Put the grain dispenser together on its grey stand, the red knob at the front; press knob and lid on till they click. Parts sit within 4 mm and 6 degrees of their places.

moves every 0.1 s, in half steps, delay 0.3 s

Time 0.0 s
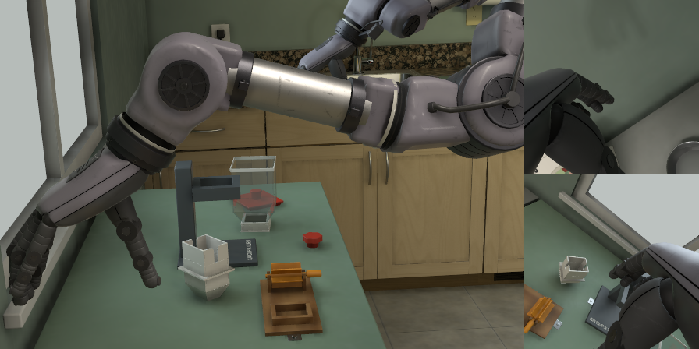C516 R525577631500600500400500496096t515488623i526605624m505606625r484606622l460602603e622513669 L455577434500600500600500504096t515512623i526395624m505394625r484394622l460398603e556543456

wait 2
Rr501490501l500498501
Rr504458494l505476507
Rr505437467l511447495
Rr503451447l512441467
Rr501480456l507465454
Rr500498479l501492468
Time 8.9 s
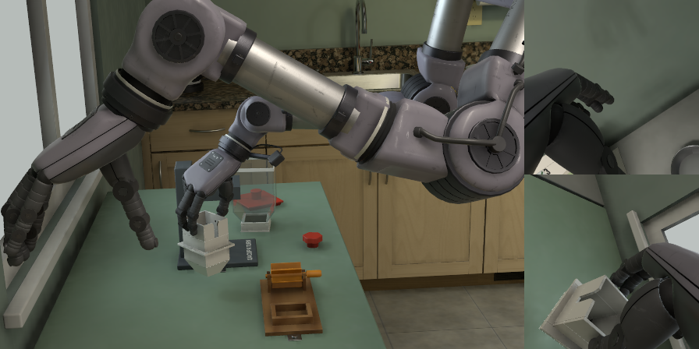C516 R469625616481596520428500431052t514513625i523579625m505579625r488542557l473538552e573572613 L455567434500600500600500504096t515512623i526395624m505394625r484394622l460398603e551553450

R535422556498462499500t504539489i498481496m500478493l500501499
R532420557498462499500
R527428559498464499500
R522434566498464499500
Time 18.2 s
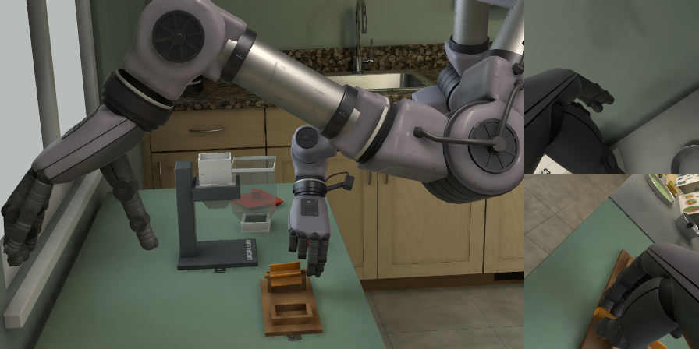C516 R520650615490599502503502400007t514532623i521554625m505554625r488541558l473539553e593570627 L455567434500600500600500504096t515512623i526395624m505394625r484394622l460398603e551553450

R461414555499496497500
R460416559497496497500
R461414557
R461412555496500498500
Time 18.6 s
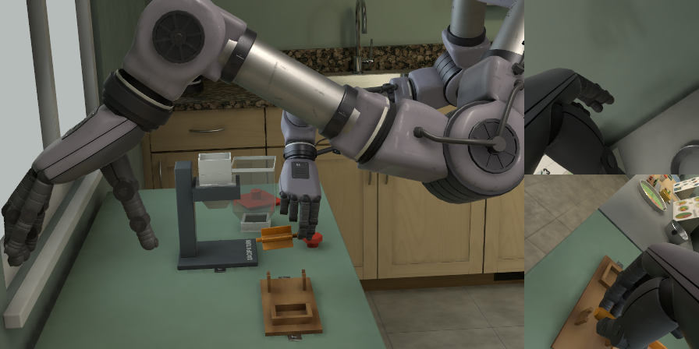C516 R516633622491600501506502400007t514532623i521554625m505554625r488542556l472540551e594566638 L455567434500600500600500504096t515512623i526395624m505394625r484394622l460398603e551553450

R461412555496500500500
R460412559
R459414561496500500500
R457420566495502502500
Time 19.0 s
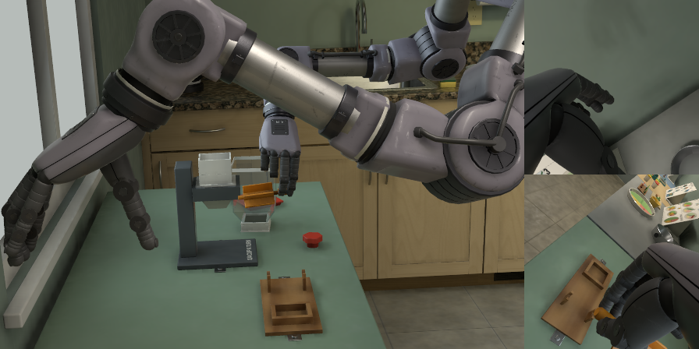C516 R507614634492600499507500400007t514532623i521554625m505554625r488542556l472540551e586556655 L455567434500600500600500504096t515512623i526395624m505394625r484394622l460398603e551553450

R452428573495502502500
R450454577494502504500
R448490578493504506500
R453514569493504506500
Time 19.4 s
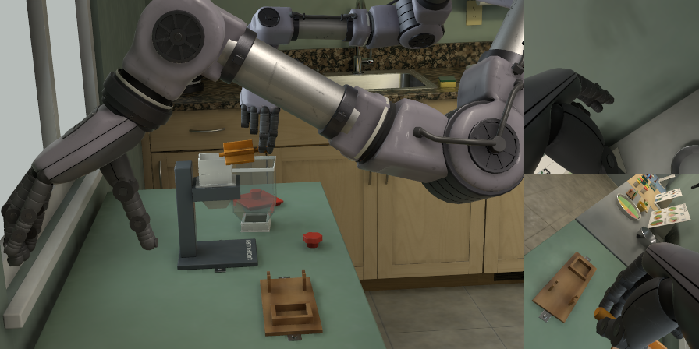C516 R498596648491600497506497400007t514532623i521554625m505554625r488542556l472540551e578542669 L455567434500600500600500504096t515512623i526395624m505394625r484394622l460398603e551553450

R466524551496504505500
R481520529498502504500
R491512511
hold
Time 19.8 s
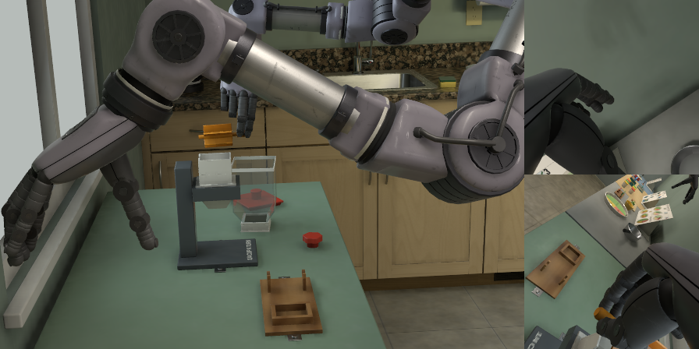C516 R487594663487599491504491400007t514532623i521554625m505554625r488542556l472540551e566539668 L455567434500600500600500504096t515512623i526395624m505394625r484394622l460398603e551553450

R500502500
hold
R500500500506500500500
R500500496514500502500
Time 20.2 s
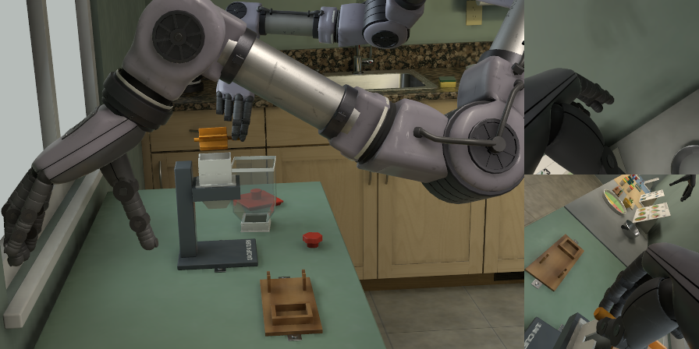C516 R486596665486599491504491400007t514532623i521554625m505554625r488542556l472540551e562540666 L455567434500600500600500504096t515512623i526395624m505394625r484394622l460398603e551553450

R502502494525500502500
R502504494533502503500
R500504494536502502500
R501506492536500502500
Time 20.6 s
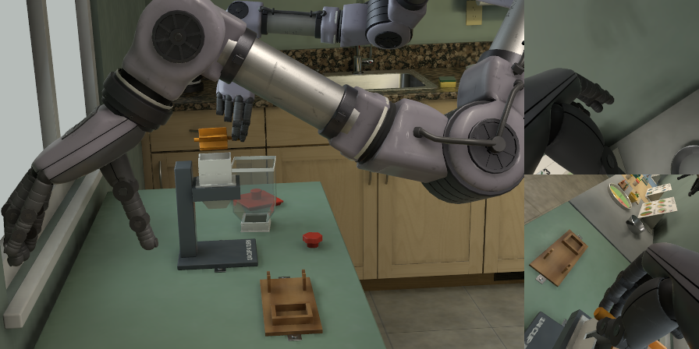C516 R486596665485599496504496400007t514532623i521554625m505554625r488542556l472540551e563541666 L455567434500600500600500504096t515512623i526395624m505394625r484394622l460398603e551553450

R499506491533500503500
R500504496527500503500
R501510498519500501500
R501522498511500500500t506536482i498479490r500501499
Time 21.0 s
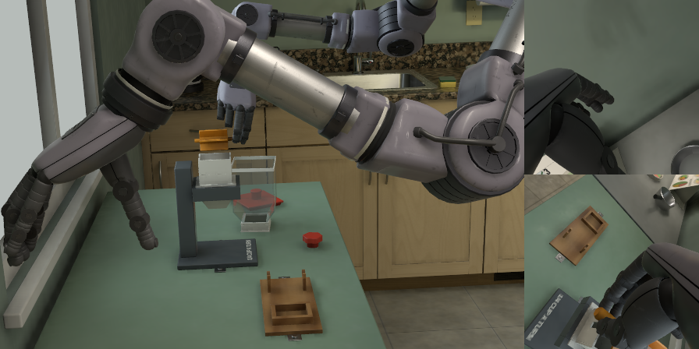C516 R486597665484596521503522403007t514532623i521554625m505554625r488542556l472540551e568545664 L455567434500600500600500504096t515512623i526395624m505394625r484394622l460398603e551553450

R501532498
R500532500
R500530500
R501530498
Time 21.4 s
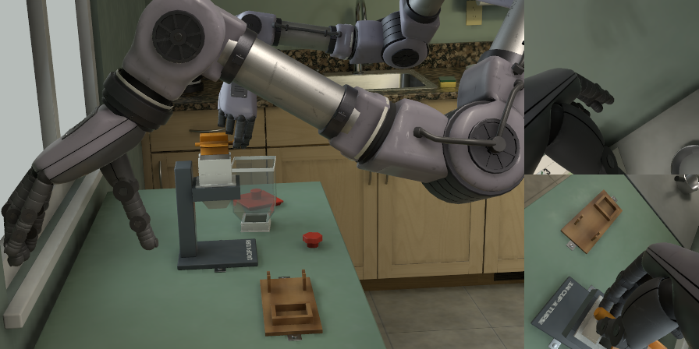C516 R486601665483592535503536407007t515532623i521554625m505554625r488543556l472540551e569550659 L455567434500600500600500504096t515512623i526395624m505394625r484394622l460398603e551553450

R501526498
R500524500
R500524500
R500524500
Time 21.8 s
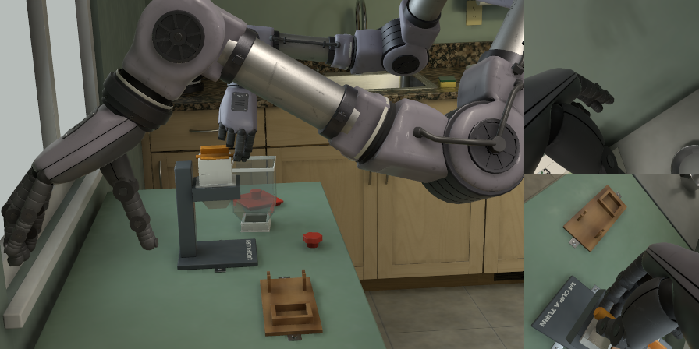C516 R486607665483592535503536407007t515532623i521554625m505554625r488543555l472540551e569553656 L455567434500600500600500504096t515512623i526395624m505394625r484394622l460398603e551553450

R500518500
R500508500
hold
hold
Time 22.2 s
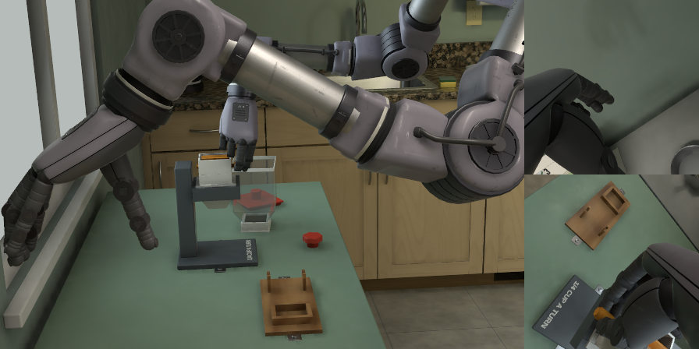C516 R486612665483592535503536407007t515532623i521554625m505554625r488543555l472540551e568555653 L455567434500600500600500504096t515512623i526395624m505394625r484394622l460398603e551553450

R500500500
Rt504527489i499484492m500486492
Rt501510497i500494498m500495498
Rt500499500i500501500m500501500
hold
Ri500501500
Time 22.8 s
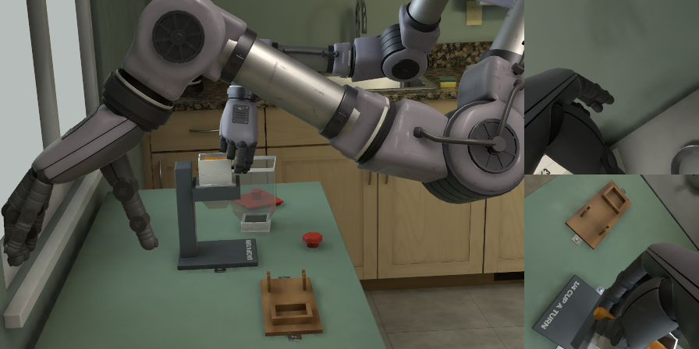C516 R486613665483592535503536407007t515532624i521554625m505554625r488543555l472540551e568555653 L455567434500600500600500504096t515512623i526395624m505394625r484394622l460398603e551553450

Rt500500499i500501500m500501500
Rt500498500i500503500m500503500
Rt500495500i501508500m500508500r500499503l500499502
Rt500497501r500499505l501498505
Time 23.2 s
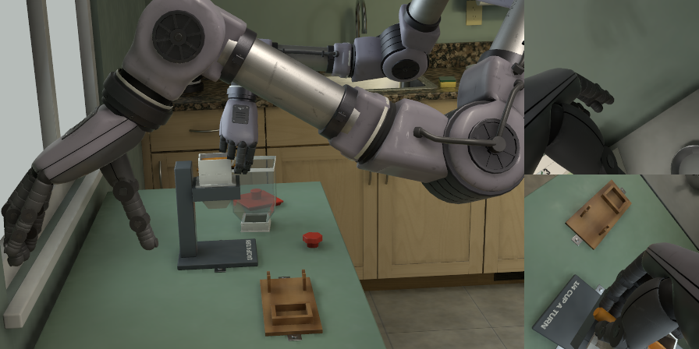C516 R486613665483592535503536407012t515530624i521556626m505556625r488543555l472540551e568555653 L455567434500600500600500504096t515512623i526395624m505394625r484394622l460398603e551553450

Rt500500501r500499505l500498506
R500498500t500500501i500503500m500503500r500499505l500499505
R503486497t500497500i501505500m500505500r500499505l500500504
R509472495t500495500i501506500m500506500r500499504
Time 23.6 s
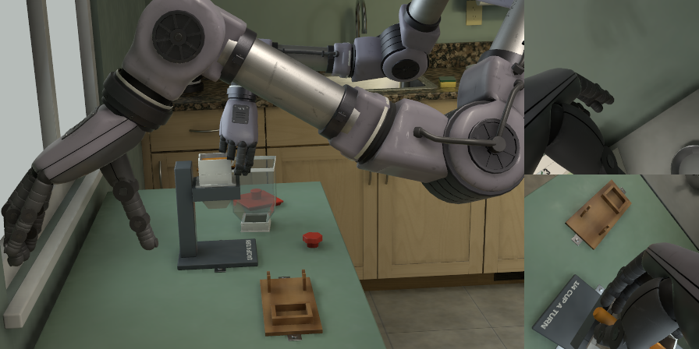C516 R486613665482592536503536407020t515527624i522562626m505562625r488543557l472539552e568555653 L455567434500600500600500504096t515512623i526395624m505394625r484394622l460398603e551553450

R514462493m500505500r500499503
R515458491t500498500
R513462490
R509472493
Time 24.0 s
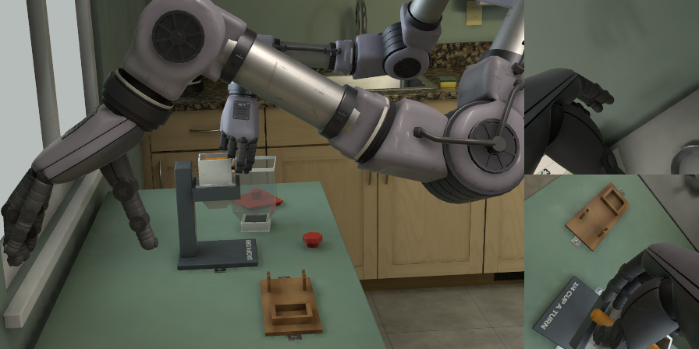C516 R487610664483592536503537407030t515524625i522569626m505569625r489541565l473538559e570554655 L455567434500600500600500504096t515512623i526395624m505394625r484394622l460398603e551553450

R506484496
hold
hold
hold
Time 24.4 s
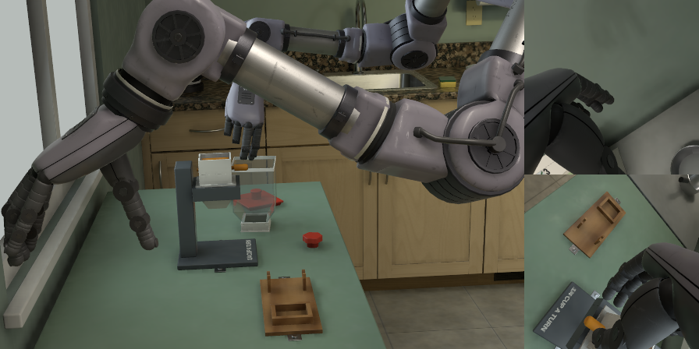C516 R490602662482592536503537407034t515522625i523571626m505571625r489540566l473538559e574550660 L455567434500600500600500504096t515512623i526395624m505394625r484394622l460398603e551553450

B499498501
B496491503
B493482507
B489472511
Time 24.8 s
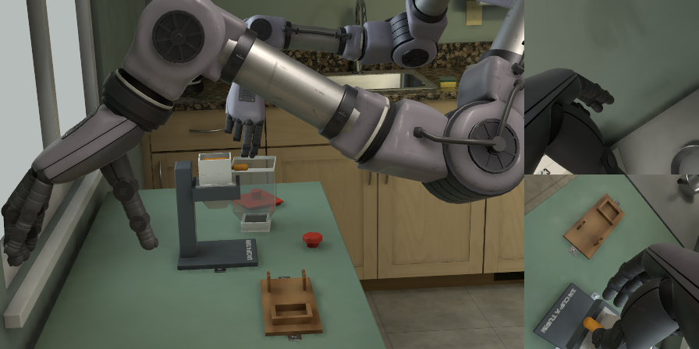C516 R490601662482592536503537407034t515522625i523571626m505571625r489540566l473538559e574550660 L455567434500600500600500504096t515512623i526395624m505394625r484394622l460398603e551553450

B485464515
B482455518
B480449520
B478444522
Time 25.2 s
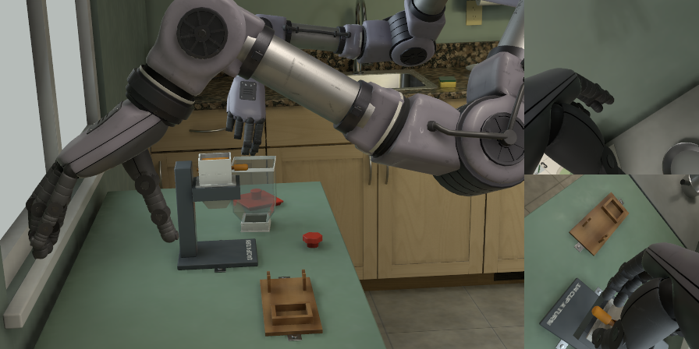C516 R490601667482592535504537407034t515522625i523571626m505572625r489540566l473538559e574550667 L460567438500600500600500506096t515512623i526395624m505394625r484394622l460398603e555553456

B476440524
B475438525
B475436525
B475437525
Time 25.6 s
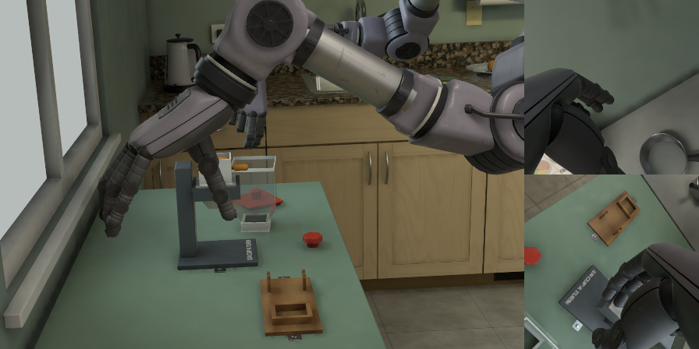C516 R490601682480592534510537407034t515522625i523571626m505572625r489540566l473538559e574550687 L474567452500600500599500512096t515512623i526395624m505394625r484394622l460398603e568553476

B476438524
B477442523
B479449521
B481454519
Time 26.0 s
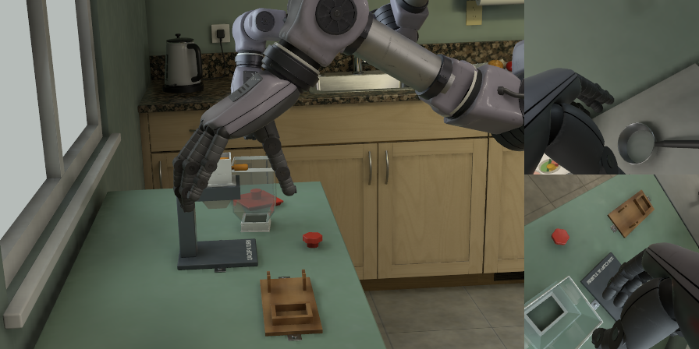C516 R490601704477592532518537409034t515522625i523571626m505572625r489540566l473538559e573550712 L493567473500600500598500520096t515512623i526395624m505394625r484394622l460398603e583553501

B485461515
B488470512
B491479508
B495488505
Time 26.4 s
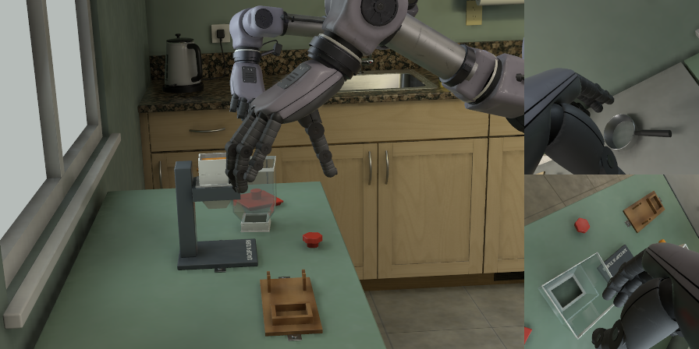C516 R488601719475592531523537410034t515522625i523571626m505571625r489540566l473538559e571550734 L505567489500600500597500526096t515512623i526395624m505394625r484394622l460398603e594553524

hold
hold
hold
hold
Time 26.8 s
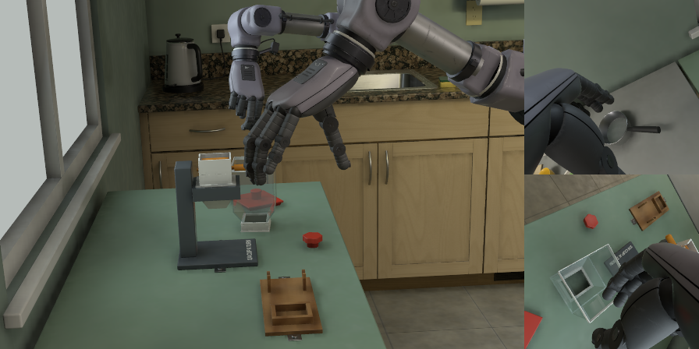C516 R487601725474592530525537410034t515522625i523571626m505571625r489540566l473538559e569550743 L509567495500600500596500528096t515512623i526395624m505394625r484394622l460398603e598553534

hold
hold
R501508478494506495500t501502500i500498500m500499500
R505516454487512490500t501507499i500496499m500497499r500500499
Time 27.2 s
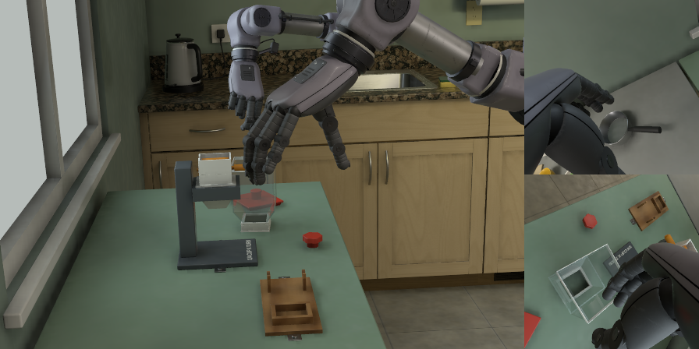C516 R487601725474592530525536410034t515522625i523571626m505571625r489540566l473538559e569550743 L509567495500600500596500528096t515512623i526395624m505394625r484394622l460398603e598553534

R506522432484518485500t500502500i500499500m500498500r500499500
R506526425480522483500r500500501
R506526422480522483500i500501500r500500501
R507526428482520484500
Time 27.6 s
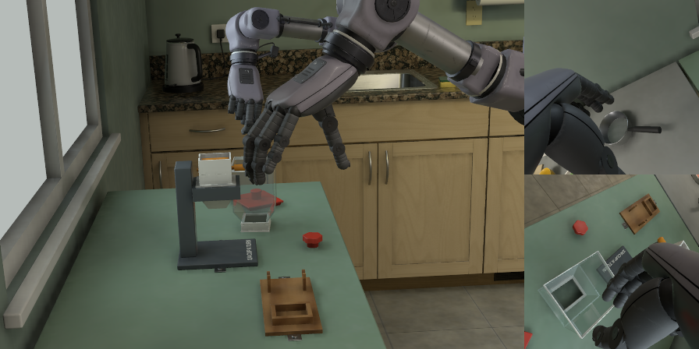C516 R488603720479594527522531408030t515525624i522569625m505570625r489540566l473538559e568552740 L509567495500600500596500528096t515512623i526395624m505394625r484394622l460398603e598553534

R505520444484516488500
R504514461489512492500
R501506478494506495500
hold
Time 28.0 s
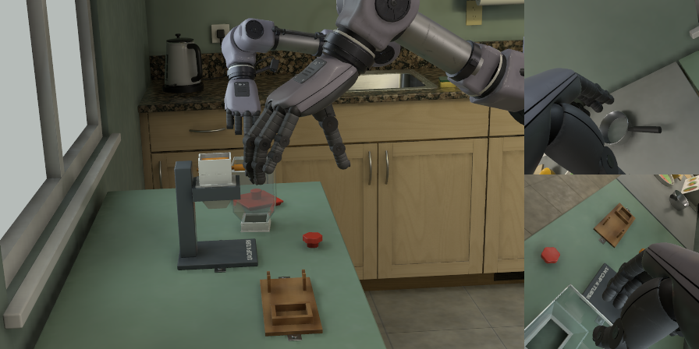C516 R490609701496599514509515401030t515525625i522569625m505569625r489540567l473538559e566559729 L509567495500600500596500528096t515512623i526395624m505394625r484394622l460398603e598553534

hold
hold
R500522503
R502542504500500503500t500502500i500499500m500498500
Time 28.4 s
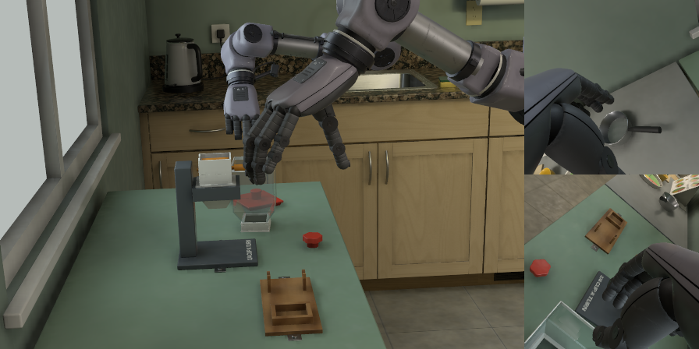C516 R490611697500599510505510401030t515525625i522569625m505569625r489540567l473538559e566560725 L509567495500600500596500528096t515512623i526395624m505394625r484394622l460398603e598553534

R503548502t500504499r500500499
R502544504t501511497i500495499m500495498r500500498l500500499
R499538504t500502500i500498500m500497500r500500499l500500501
R499532504t500501501i500496500m500496500r500500501
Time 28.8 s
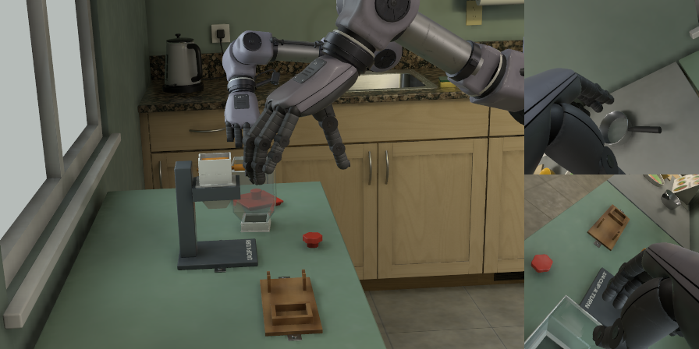C516 R491616698499599510505510401028t515526624i522569625m505568625r489540566l473538559e566561724 L509567495500600500596500528096t515512623i526395624m505394625r484394622l460398603e598553534

R500528503m500497501r500500501l500500501
R502524501t500502500i500496500m500497500
R500514500t501513496i500494498m500494497r500500499l500500498
Rt500501500i500500501m500499500r500500501l500500499
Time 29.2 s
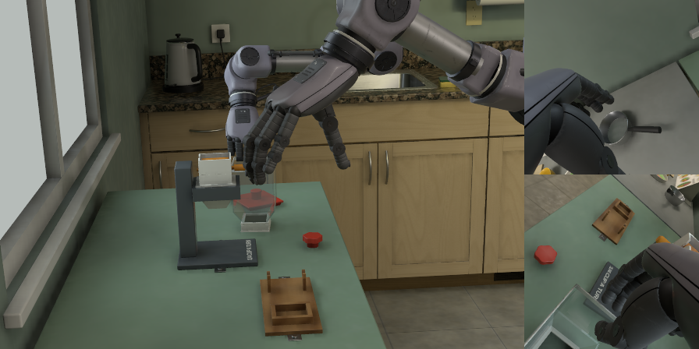C516 R491624699499599510505510401020t515530624i522565625m505564625r489540565l473538560e566562721 L509567495500600500596500528096t515512623i526395624m505394625r484394622l460398603e598553534

Rt500502500i500499500m500499500r500500499
Rt501510497i500494499m500495499r500500497l500500498
Rt500499501i500498500m500499501r500500501l500500501
Rt499499502i500498501m500498501r500500501
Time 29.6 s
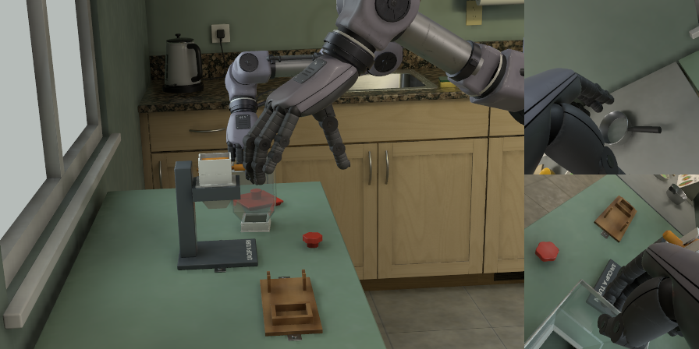C516 R491627699498599510505511401010t515536623i522562625m505560624r489540566l473538559e566563720 L509567495500600500596500528096t515512623i526395624m505394625r484394622l460398603e598553534

Rt499492502i500503501m500498501
Rm500496500
Rt500497500m500495500
Rt501511497i499494498m500497498l500500499
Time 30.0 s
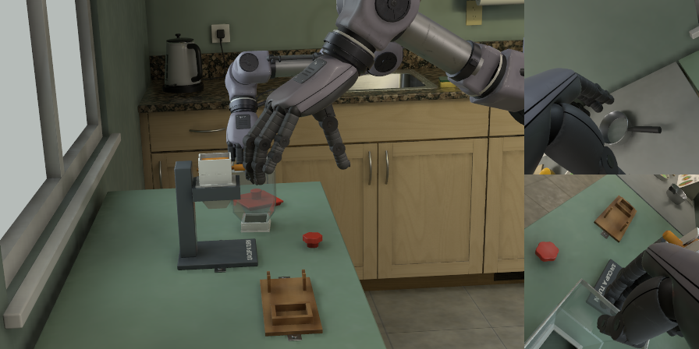C516 R491627699498599510505511401007t515537624i521558625m505557625r489540566l473538560e566563720 L509567495500600500596500528096t515512623i526395624m505394625r484394622l460398603e598553534

Rt503527490i499486495m500491494r500500497l500500497
Rt505536482i498481492m500486491
Rt505532482i499484493m500484490r500500497l500500497
Rt505531483i499484493r500500497
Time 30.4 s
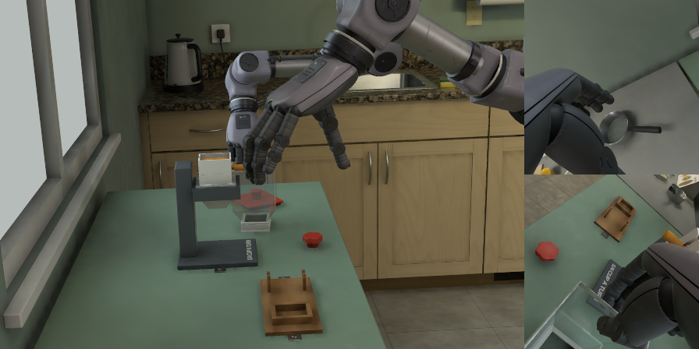C516 R491627699498599511505511401001t515539623i521557624m505553624r489540566l473538559e566563720 L509567495500600500596500528096t515512623i526395624m505394625r484394622l460398603e598553534

Ri499483493m500484490l500500498
Rr500500497l500500498
Ri499483492r500501497l500501498
hold
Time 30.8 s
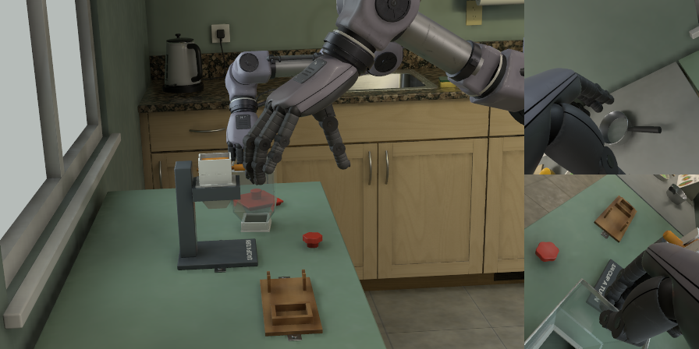C516 R491627699498599510505510401000t515542622i521555624m505553624r489540561l473538556e566563720 L509567495500600500596500528096t515512623i526395624m505394625r484394622l460398603e598553534

R499496502r500501498l500501498
R499474502
R497446500502502501500
R489424494502510501500r500501499l500501499
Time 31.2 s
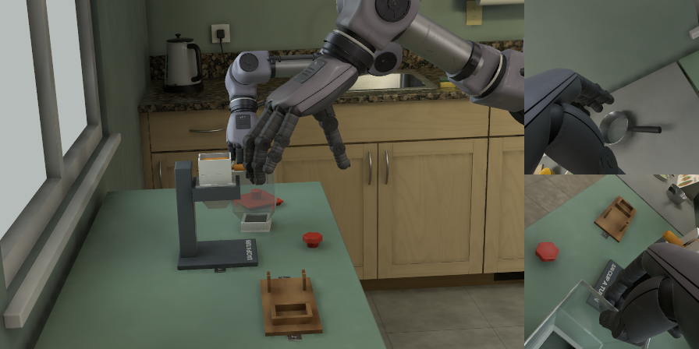C516 R491627699499599510505510401000t515542623i521555624m505553624r488541558l473539553e566563720 L509567495500600500596500528096t515512623i526395624m505394625r484394622l460398603e598553534

R481416488501516498500
R469420482501524498500
R460426477500532500500
R456430475500536500500
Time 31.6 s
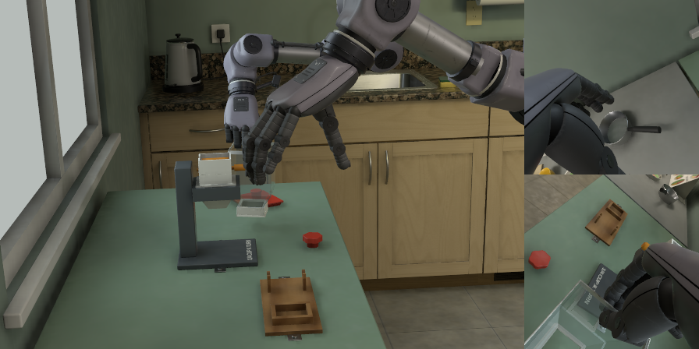C516 R489615698498599511500511401000t515541623i521554624m505553623r488542556l472540552e567561724 L509567495500600500596500528096t515512623i526395624m505394625r484394622l460398603e598553534

R452430477500536500500
R448426479500536500500
R447422478500536500500
R444418478500536500500
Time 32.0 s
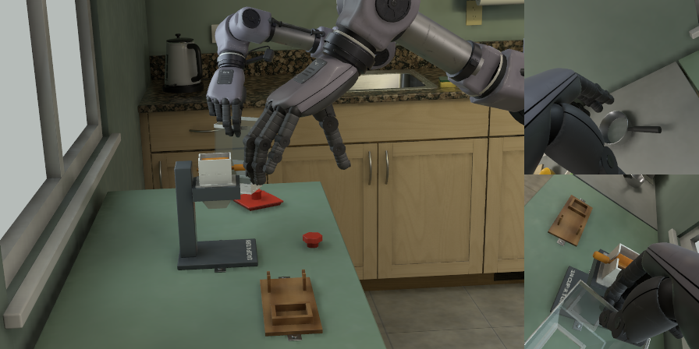C516 R481599693502599511477511403000t515541623i521554624m505553623r488542556l472540551e562560724 L509567495500600500596500528096t515512623i526395624m505394625r484394622l460398603e598553534

R446420479500536500500
R448422479500536500500
R450426477500536500500
R452432477500536500500
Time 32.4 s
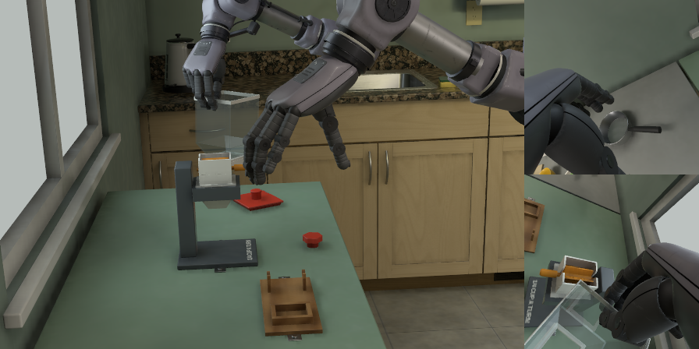C516 R469582689504599510452511413000t515541623i521554624m505553623r488542556l472540551e553557718 L509567495500600500596500528096t515512623i526395624m505394625r484394622l460398603e598553534

R456436475502536501500
R463444472503534500500
R469452472501534498500t504531482m500485491
R476462469500536500500
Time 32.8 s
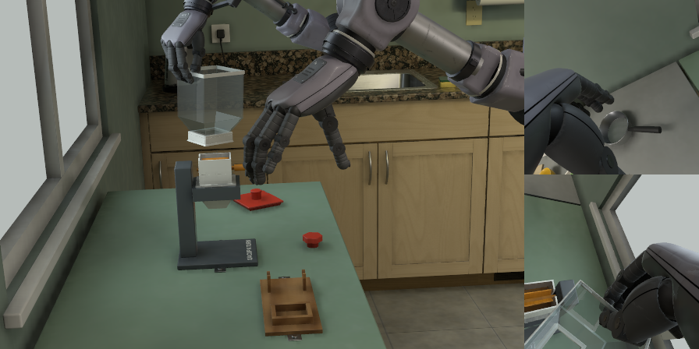C516 R460568684507599508433510427000t515541623i521554624m505553623r488542556l472540551e543553708 L509567495500600500596500528096t515512623i526395624m505394625r484394622l460398603e598553534

R485478466502536501500
R499500462502536501500
R511518458500536500500
R521532458501534498500
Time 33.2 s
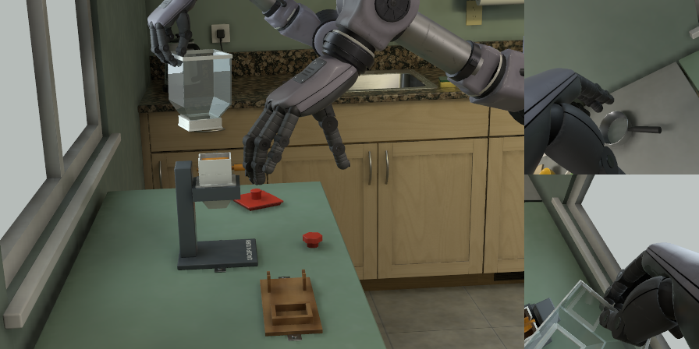C516 R453557677509599505414510450000t515542623i521554624m505553624r488542556l472540551e536550695 L509567495500600500596500528096t515512623i526395624m505394625r484394622l460398603e598553534

R524536461501530498500
R521530468500524500500
R514524478500518500500
R507512488
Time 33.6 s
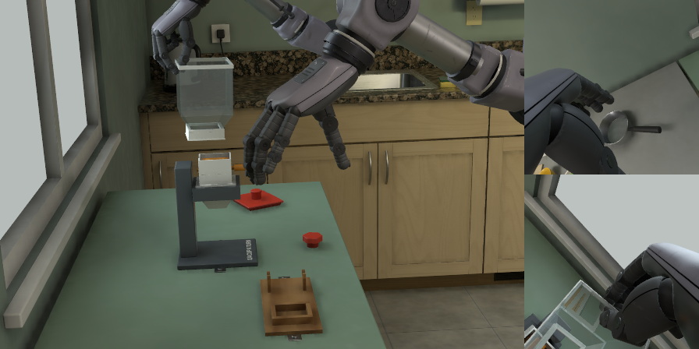C516 R456562669510599503404511474000t515542623i521554624m505553624r488542556l472540551e540553682 L509567495500600500596500528096t515512623i526395624m505394625r484394622l460398603e598553534

R502504497501502498500
R500498500
hold
hold
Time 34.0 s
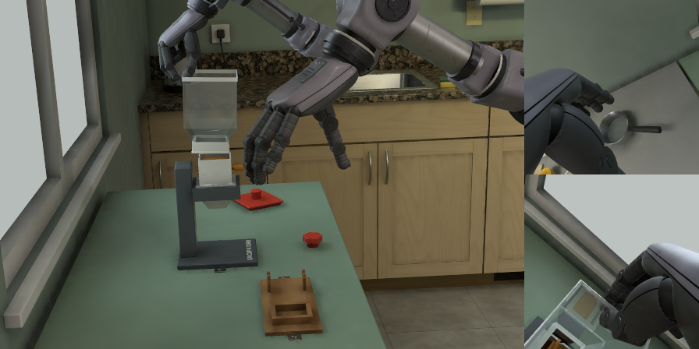C516 R459566664510599502402510484000t515542623i521554624m505553624r488542556l472540551e545557675 L509567495500600500596500528096t515512623i526395624m505394625r484394622l460398603e598553534

hold
R500510500498500496500
R500520500498500493500
R502524501
R502520501498500499500
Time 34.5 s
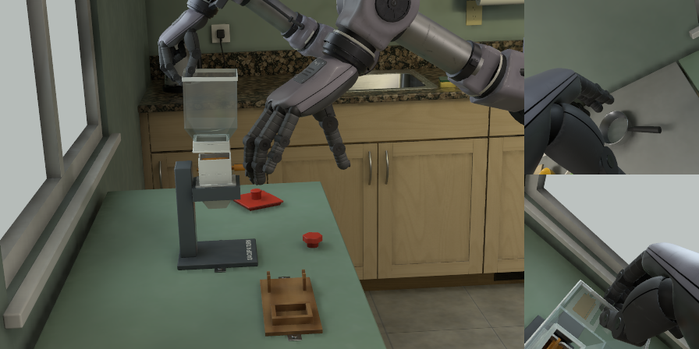C516 R459566665510599502402511484000t515542623i521554624m505553624r488542556l472540551e545556675 L509567495500600500596500528096t515512623i526395624m505394625r484394622l460398603e598553534

R500518500498500499500
R498518499
R500518500
R500518500
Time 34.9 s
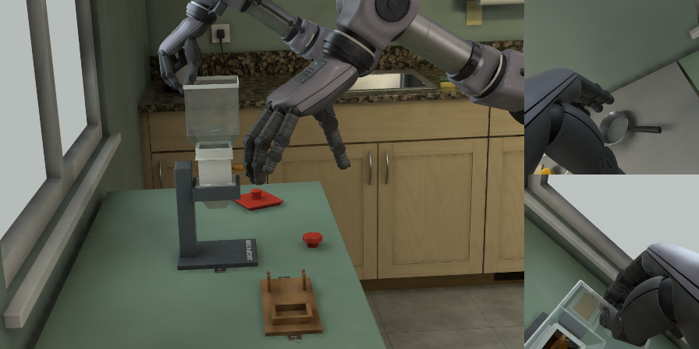C516 R459570664513599501402513484000t515542623i521554624m505553624r488542556l472540551e546557676 L509567495500600500596500528096t515512623i526395624m505394625r484394622l460398603e598553534

R499510502t505531483i499482491m500485492
hold
hold
hold
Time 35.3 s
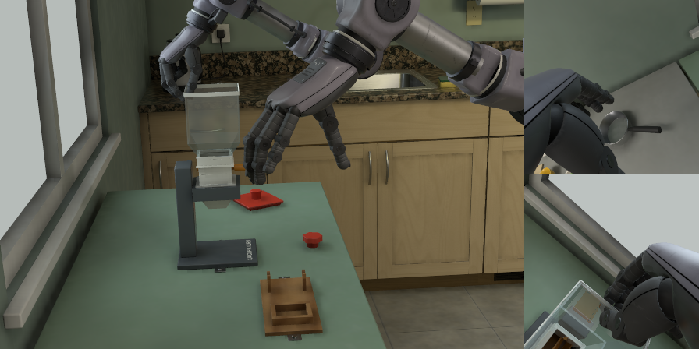C516 R459574664514599500402514484000t515542623i521554624m505553624r488542556l472540551e547558676 L509567495500600500596500528096t515512623i526395624m505394625r484394622l460398603e598553534

Rt502517493i499491496m500492496
Rt499500500i500499500m500499500
Rt500499500i500501500m500501500
hold
R501502498t500500499i500501499m500501499
Ri500501500m500501500
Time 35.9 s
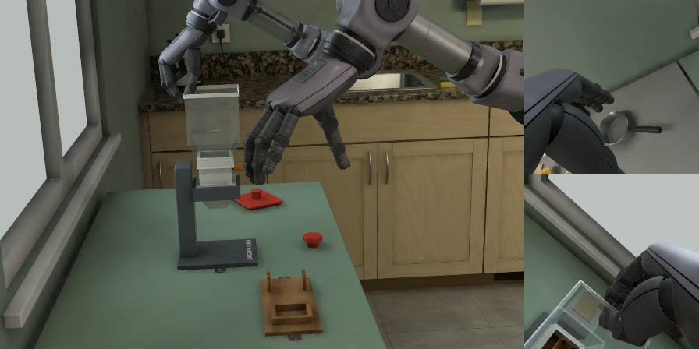C516 R459575665514599500402513484000t515540623i521555624m505553624r488542556l472540551e548558677 L509567495500600500596500528096t515512623i526395624m505394625r484394622l460398603e598553534

Rt500498499i500503500m500503500
Rt500498500i500503500m500503500
R499486502t500495500i500505500m500506500r500499501l500499501
R497460500t500491501i501508501m500509501r500499505l500499504
R494448515502496501500t500493501m500506501r500498506l501498505
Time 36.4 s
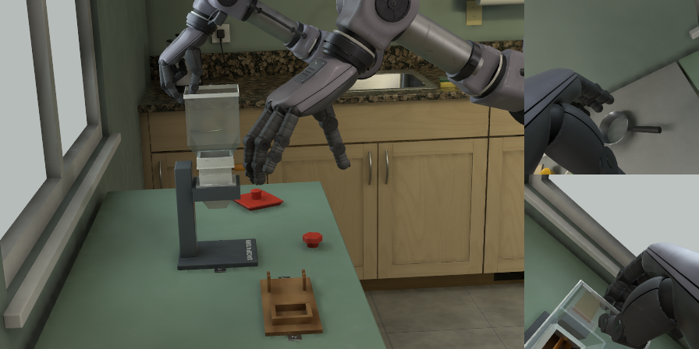C516 R459575664514599500402514484003t515538623i521557624m505555624r488542556l472540551e548558676 L509567495500600500596500528096t515512623i526395624m505394625r484394622l460398603e598553534

R494452541507488500500t500493502i501507501m500506501r500498506l500499505
R499472572513478500500t500492501i501508500m500508500r500499505l500499504
R502500591517472500500t500490500i501510500m500510500
R504522601520470500500t500489500i501511500m500511500
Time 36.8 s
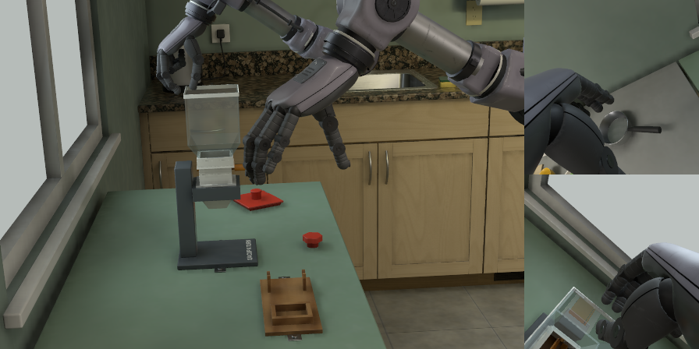C516 R458568665513599501402513483020t515530623i522565625m505564625r489541561l473538555e545556677 L509567495500600500596500528096t515512623i526395624m505394625r484394622l460398603e598553534

R508530603518468499500t500488500i501511500m500511500l500500501
R513536592515466496500t500489500i501510500m500510500
R522548574513464492500i501505500
R534562555508464489500
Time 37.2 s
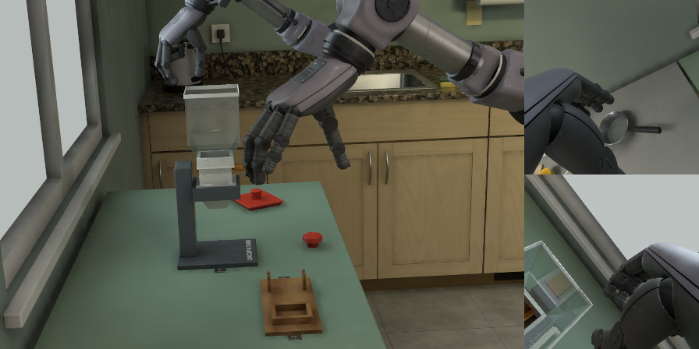C516 R458567684512598515407516467042t515519624i523577625m505575625r489540565l473538559e543556692 L509567495500600500596500528096t515512623i526395624m505394625r484394622l460398603e598553534

R541570538504466485500
R548578526498468483500
R556586512493470482500
R560588503492472481500
